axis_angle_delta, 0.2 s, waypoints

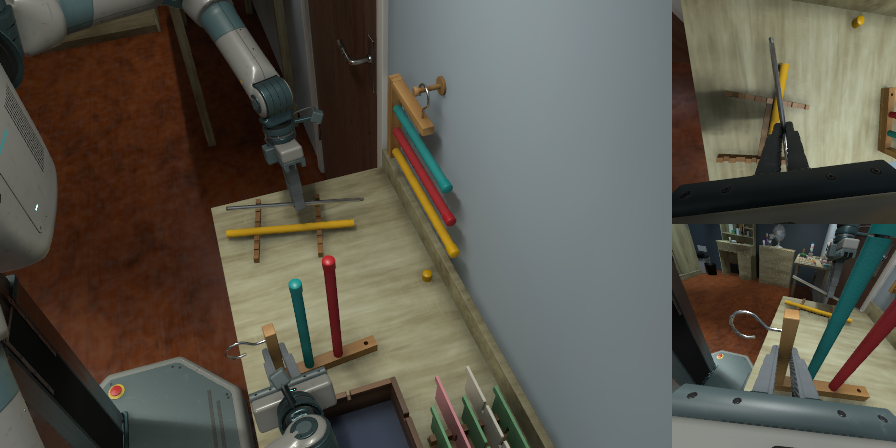R 410 -193 113, -9 89 -45, 99 10 0, 19. L 537 178 106, 6 -24 -97, 14 -96 25, 9. Base. Camera 428 -739 1029, 14 66 -74, 96 -27 -6

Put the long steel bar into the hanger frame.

right position: 0.0 0.0 -0.1; rotation: -0.40 -0.27 0.88 0.8; gripper: 0.0
left position: 0.5 -4.3 2.4; rotation: -0.52 0.59 0.61 12.2; gripper: 0.0
base: 0.0 0.0 0.0
